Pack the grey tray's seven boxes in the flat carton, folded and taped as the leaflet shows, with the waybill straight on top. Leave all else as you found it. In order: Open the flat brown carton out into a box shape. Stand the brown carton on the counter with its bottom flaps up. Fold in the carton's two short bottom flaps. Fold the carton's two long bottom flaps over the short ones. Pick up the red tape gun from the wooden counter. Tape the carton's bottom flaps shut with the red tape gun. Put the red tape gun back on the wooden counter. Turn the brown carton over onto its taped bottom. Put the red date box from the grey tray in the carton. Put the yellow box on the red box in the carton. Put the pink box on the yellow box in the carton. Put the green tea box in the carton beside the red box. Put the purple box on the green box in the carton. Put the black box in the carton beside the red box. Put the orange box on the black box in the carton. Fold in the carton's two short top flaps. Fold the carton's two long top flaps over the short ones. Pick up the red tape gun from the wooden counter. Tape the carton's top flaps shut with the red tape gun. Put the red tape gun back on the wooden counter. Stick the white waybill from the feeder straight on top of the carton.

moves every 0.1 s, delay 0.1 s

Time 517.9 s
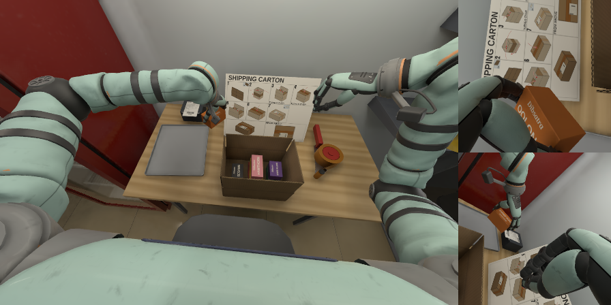C557 R562567329480597517426474562000t510535604i518541605m503542605e607595281 L493600354465593511440487421071t513500604i517416605m504416606e419554317

L542497451500467500500
L540500452500468500500
L533515461500474500500
L524532471500481500500
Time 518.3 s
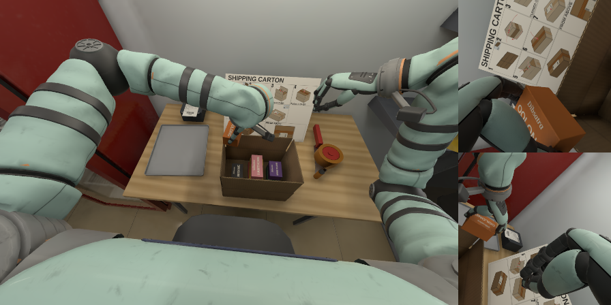C557 R562567329480597517426474562000t510535604i518541605m503542605e607595281 L511601333464593494483488402071t513500604i517416605m504416606e446541323

L511546484500489500500
L501554494
L498556499e505549497
L498556499e501550495
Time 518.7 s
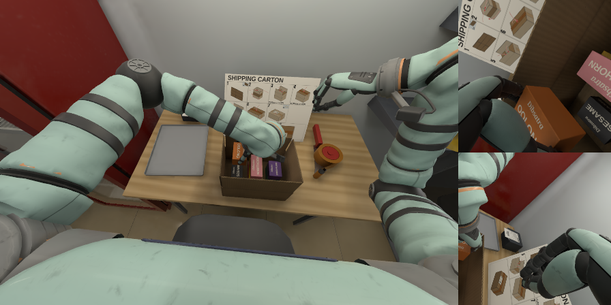C557 R561567329480597517426474562000t510535604i518541605m503542605e607595281 L515622328465593489498487401071t513500604i517416605m504416606e461549323

L499548498
L500538498
L499526499
L499518499
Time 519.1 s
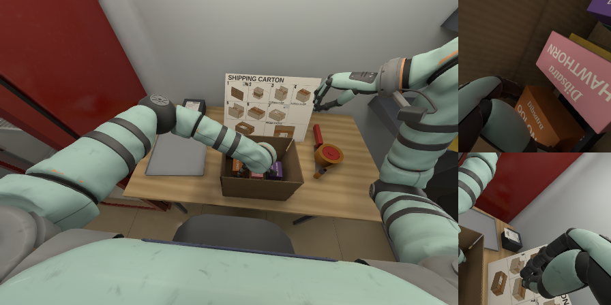C557 R562567328480597517426474562000t510535604i518541605m503542605e607595281 L516642327465593489497487401071t513500604i517416605m504416606e463566320

L499509500
L498501500
hold
hold
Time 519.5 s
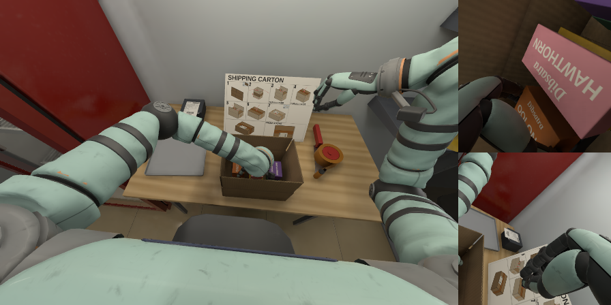C557 R561567329480597517426474562000t510535604i518541605m503542605e607595281 L515646328465593489497487401071t513500604i517416605m504416606e463570319

Lt500486501i500509502m500505500
Lt500495501i500503501m500502500
Lt500501500i500499500m500499500
Lt500501500i500499500m500498500
Lt500501500i500498500m500498500
L499499499t500501500i500498500m500497500
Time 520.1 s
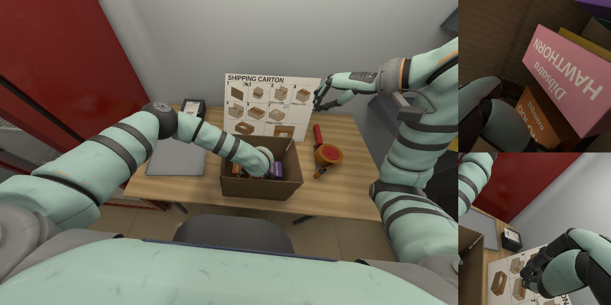C557 R562567329480597517426474562000t510535604i518541605m503542605e607595281 L515646328465593489497487401075t512503604i518414605m504415605e463570319

Lt500505500i500497499m500497500
Lt501509498m500497500
Lt501508498
hold
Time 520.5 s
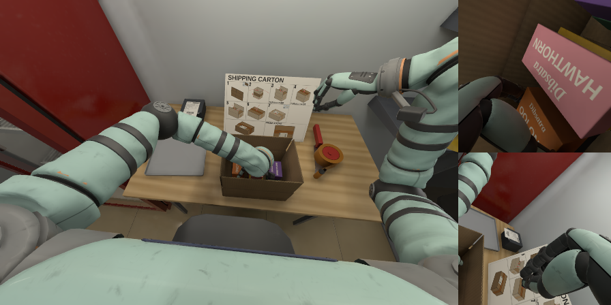C557 R562567329480597517426474562000t510535604i518541605m503542605e607595281 L515646328465593489497487401080t512508604i518411604m503412606e463570319

Lt500501500
Lt500498501i500498500
hold
Lt500498501
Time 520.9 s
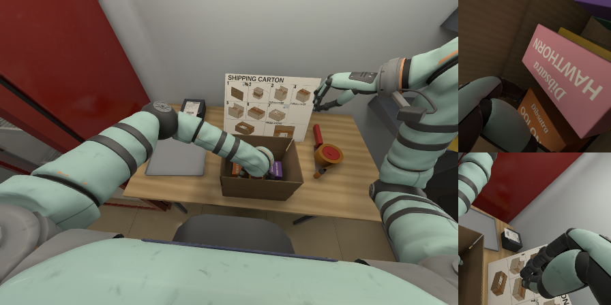C557 R562567329480597517426474562000t510535604i518541605m503542605e607595281 L515646328465593489497487401080t513513602i518412605m503411605e463570319

hold
hold
L499495499
L499480499
L499462499
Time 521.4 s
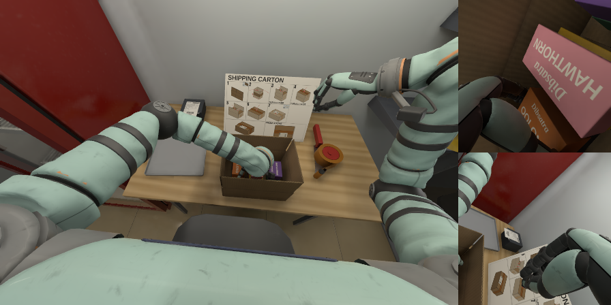C557 R562567329480597517426474562000t510535604i518541605m503542605e607595281 L516645328465593489497487401080t513511603i518411604m503411605e463570319

L499449499
L499442499
L499439499e494456505
L498441501499503500500e489462503
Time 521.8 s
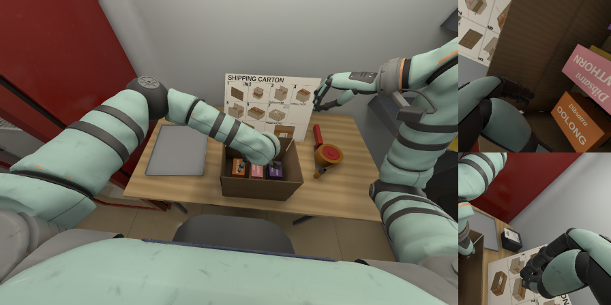C557 R562567329480597517426474562000t510535604i518541605m503542605e607595281 L515625327466593490497488401080t513511603i518411604m503411605e461554322

L492452507497514498500
L485466513496525495500
L480480519496533492500
L477491522495538491500
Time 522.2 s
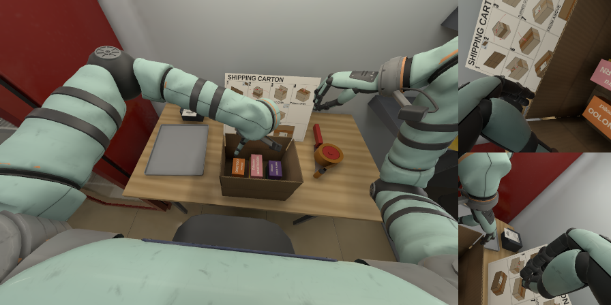C557 R561567329480597517426474562000t510535604i518541605m503542605e607595282 L513606330467594492481485403080t513511603i518411604m503411605e447545324

L475496524495541491500
L474497525495544490500
L475497526495545489500
L475497528495545489500
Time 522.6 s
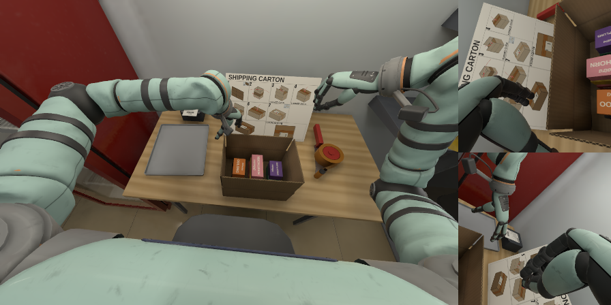C557 R562567328480597517426474562000t510535604i518541605m503542605e608595281 L504602341480598501423485438080t513511603i518411604m503411605e421560317

L474497529495546489500
L477497526495542489500
L487497516497526492500
L496498505
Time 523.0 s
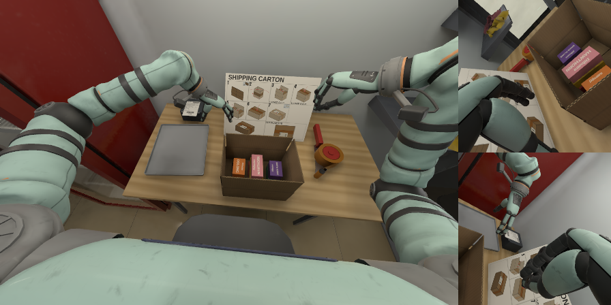C557 R562567329480597517426474562000t510535604i518541605m503542605e608595281 L494601353498600501400498501080t513511603i518411604m503411605e414566313

hold
L500498497501500501500
hold
B494493500
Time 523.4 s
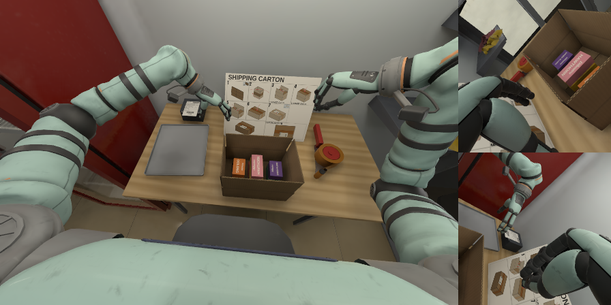C557 R562567328480597517426474562000t510535604i518541605m503542605e608595281 L492601355500600500400500509080t513511603i518411604m503411605e414567313

B483482501
B473473502
B467467503
B466467502
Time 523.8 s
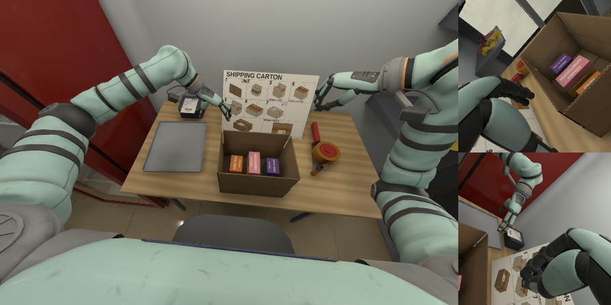C558 R562567327481597516426475562000t510535604i518541605m503542605e613594275 L493602353501600500400501509080t513511603i518411604m503411605e418566308

B471472502
B481481501
hold
hold
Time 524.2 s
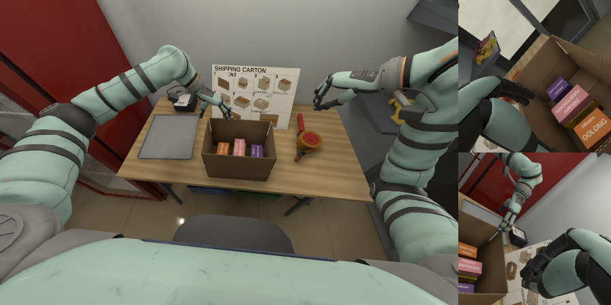C557 R561567330479596518426473562000t510535604i518541605m503542605e604595286 L491600356499600501400499509080t513511603i518411604m503411605e411567317

hold
hold
hold
L505495491
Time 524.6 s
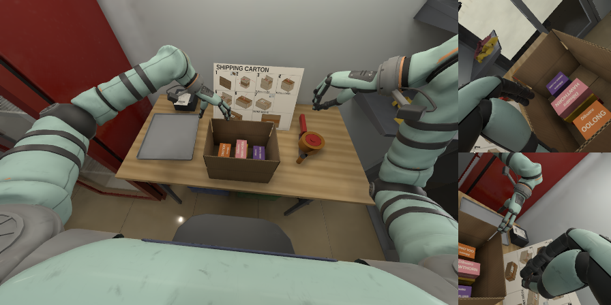C558 R562567328481597516426475562000t510535604i518541605m503542605e609595279 L493602354500600500400500509080t513511603i518411604m503411605e416567311

hold
hold
hold
hold
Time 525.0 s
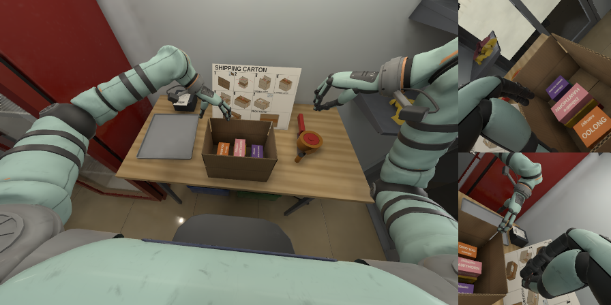C557 R561567329480596517426474562000t510535604i518541605m503542605e607595282 L492601355500600501400500509080t513511603i518411604m503411605e413567314

R498521500501493502500 L497508500
R499544498502486503500e468542480 L497515498
R500552498502484504500e462543477 L499517497
R499552499502485504500e465534478 L499517498
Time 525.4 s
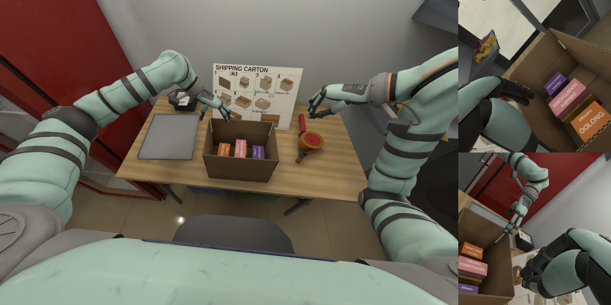C557 R561577328476596515421471554000t510535604i518541605m503542605e601604276 L492605355500600500400500509080t513511603i518411604m503411605e414569312

R498552501502485503500e468526480 L499517500
R498551502502485503500e473519483 L500517500
R495549501502487502500e483514483 L500516499
R493546500501491501500e493510482 L501515499
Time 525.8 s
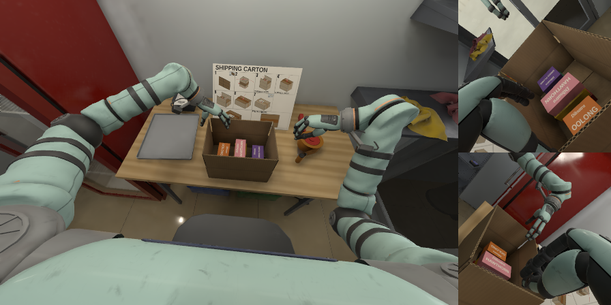C557 R560601329466593512413464533000t510535604i518541605m503542605e587617267 L492613355500600500400500509080t513511603i518411604m503411605e415574311

R491541499501495501500e497508482 L502514499
R487536499e497507484 L501513498500500500500
R479522501e498505491 L500508498
R472507502e499501497 L502501499
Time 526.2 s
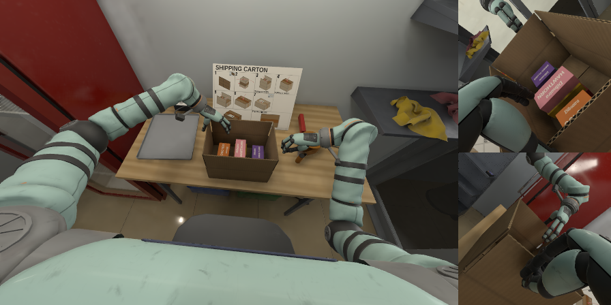C557 R556620330463593509411462524000t510535604i518541605m503542605e584621259 L492620355500600500400500509080t513511603i518411604m503411605e416578310

R470503502e500500500 L513500498
R470506502e500500499 L525501497
R473514501e500501498 L531504496t500499500
R479520501500500500500i500499500e495502496 L531507496
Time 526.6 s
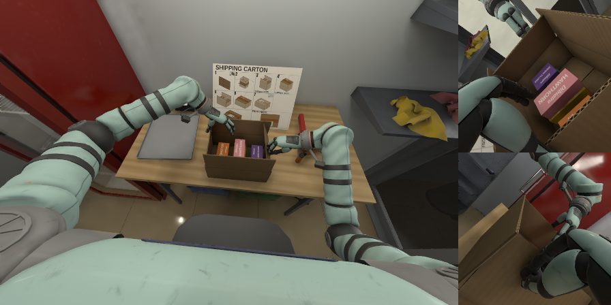C557 R543624331464593509410463524000t510534604i518540604m503540605e584621258 L498622355500600500400500509080t513512603i518411604m503411605e420579312

R486526500e497503494 L530511496t500496502
R492528499e498503493 L528515496t500493503
R498519499t501509497i499495498m500497498 L524520496t500490504
Rt504521490i498486493m501492496 L520523497t500488504
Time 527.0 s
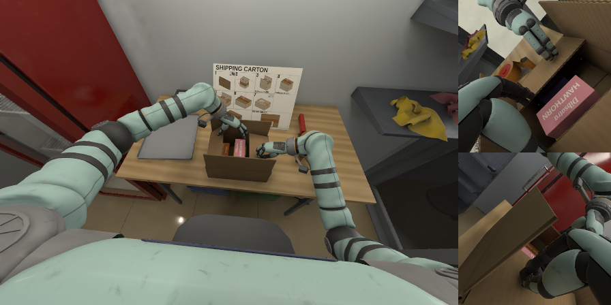C557 R537634332464593509410463524000t510535604i518541605m503542605e584622256 L510627354500600500400500509080t512518600i518411604m503411605e431582314

Rt506532480i497478487m501488493 L514524497t500487504
Rt507532479i497478486m501487492 L509523498t501488504
Rt507529481i498481488 L504518498t501491503
R500495499i498483489 L501513498
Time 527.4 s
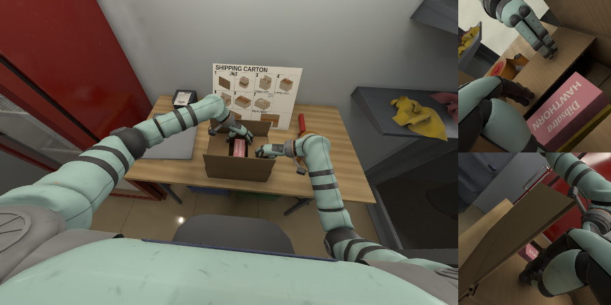C557 R536636332464593509410463524000t510540602i517535603m504542606e583623255 L516637353500600500400500509080t512510603i518411604m504411605e437587313

R504477497 L500508499
R507458495 Lt500497501m500498500
R507450493500500500500t508529482e522489512
R503451490499501499500e520489512 Lt501498500
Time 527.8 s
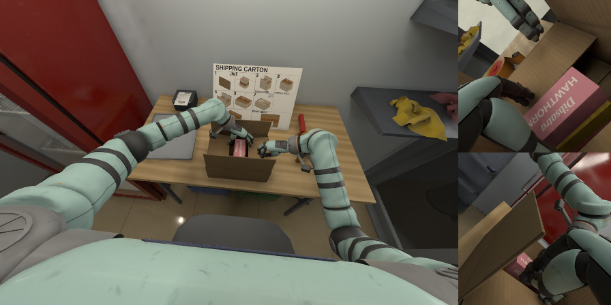C557 R538630331464593510410463524000t510540602i517535602m504542606e588621258 L517640353501600500400501509080t513507604i518411604m503411605e439588312

R490463479498505496500t506526484i499485491m500488493e513494504 Lt501499500
R476477468497508493500t505519489i500490494m500491495e504500496 Lm500497500
R468486463496509492500t503512494i500494497m499494497e498502496 Lt500499500
R467494464496509492500t502504498i502499500m499496499e493503498 Lm499496500
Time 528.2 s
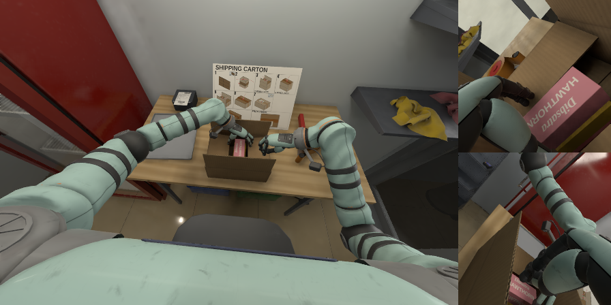C557 R534611322472595510410470532000t510541602i517536603m504543606e593618259 L517640353501600500400501509080t513508604i518411604m504412605e438588312

R472510477498506494500t502497501i504504502m500499500e485509492 Lm499496501
R478524493499503497500m501499500e479512486 Lt501500500m500495501
R486524507t501497500i502503501e481509490 Lt501501500m500495501
R493517516t501499500e487503500
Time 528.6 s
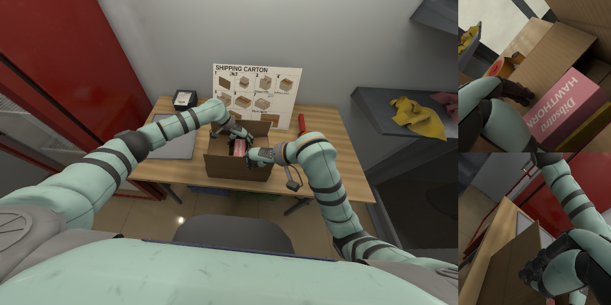C557 R522616312482598509411479542000t510538602i519538604m502543606e587621256 L517640354501600500400501509080t512508604i518411604m503412605e439588313

R499508522e493499509 Lt501502500m500495500
R503502525e496496516 Lt501503499
R504503526i501502501e497496515 Lm500494499
R504505526e496496513 Lt501503499
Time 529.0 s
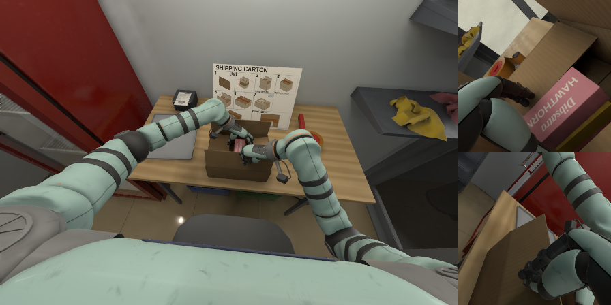C557 R520621321481598509411480541000t510537602i519538604m503542606e584622259 L517640354501600501400501509080t513508604i518411604m503412606e439588313

R503504517 Lm500494499
R502501507 Lt501503499
Lt501503499m500494500
Rt500500499 Lt501503499m500493500
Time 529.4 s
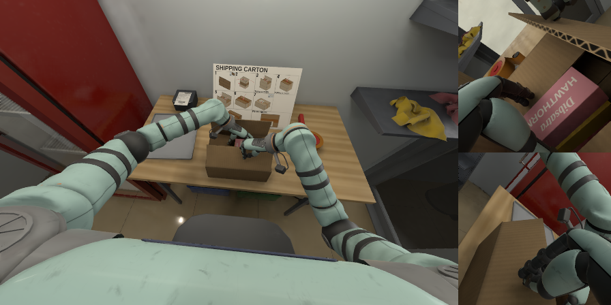C557 R521622327481598509411480541000t510537602i520539605m503541605e583621263 L517640354501600501400501509080t513509604i518411604m503411605e439589313

Rm499502501 L500500500t501503499
R501501505 L499479501t501503499
R500502507 L498455503
R499503506 L497443505500499501500m501499499
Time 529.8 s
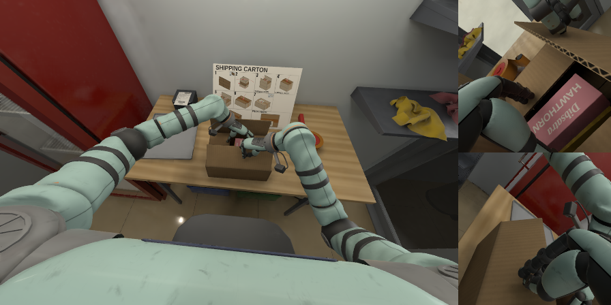C557 R521623328481598509411479542000t510536602i520540605m503540605e582620263 L517636354501600500400501509080t513511603i518411604m503406606e437587313

R498504505 L496442508500497500500t500499500m500504500
Ri499500500 L496452521499494500500m500505500
Rt500501500 L496467535499492500500
Rt500500499i499499500 L498487542500494500500t499499500
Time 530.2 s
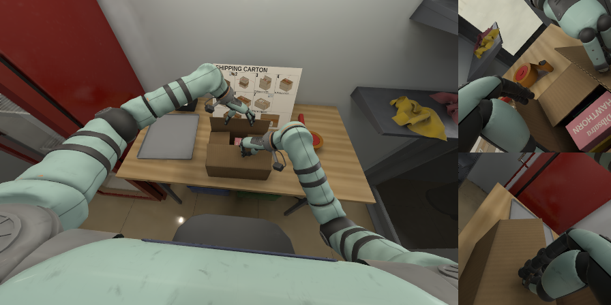C557 R520624330482598509411479542000t511535602i520540605m503539604e581620264 L515611361500600500400500502080t514511603i518411604m503409605e435574319

R500501501m499505503 L500506541m500501500
L500523522
L499531500
L497521483
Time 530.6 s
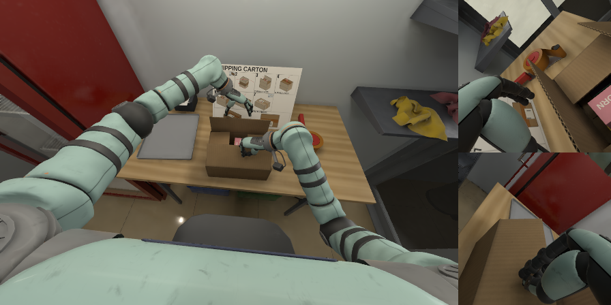C557 R520624330481598509411479542000t511535601i519539605m503539604e581620263 L515616374500600499400500499080t513510603i518411604m503410605e445571320

L496508472
L496505468
R499501500 L497509468
R500506505 L498513473t506501501
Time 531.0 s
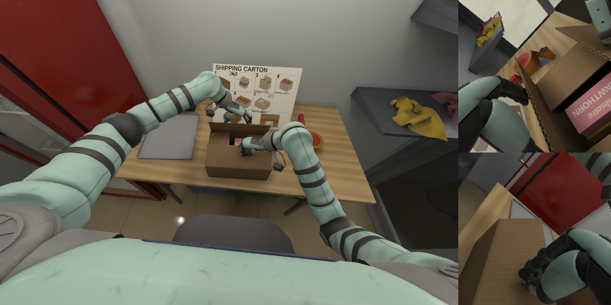C557 R520624329481598509411479542000t511535601i519539605m503539604e581620263 L514621363500600501400500498080t507509602i515410604m503410605e437577317

R501511509 L498516479t508502501i503501501
R501514509e502499502 L498518485t509502500
R501516508i500499500e508497502 L498520488t510502500i503502501e496509495
R501517506 L499521491t510502500i503502501
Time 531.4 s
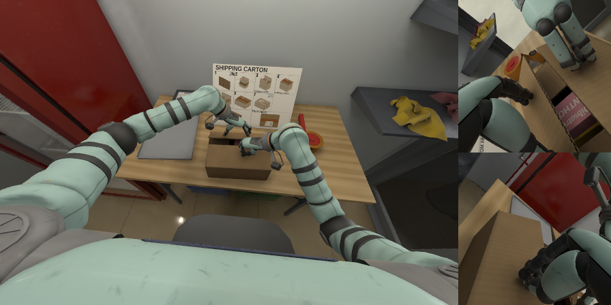C557 R520629333481598509411479542000t511535601i519539605m503539604e581620264 L513628355500600501400500499080t510510603i517410604m503410605e432582314

R501517505 L499521494i503502501
R501511502 L499514496t508501500
hold
Ri499500500 Lt501500500i499500500
